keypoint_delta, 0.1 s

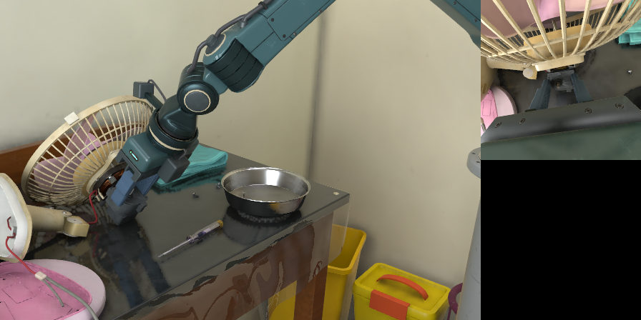R -149 365 823, -47 82 32, 57 0 82, 41. Camera 426, 1 35 94, 100 -4 0

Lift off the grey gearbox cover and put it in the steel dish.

R500500500503500504498500497
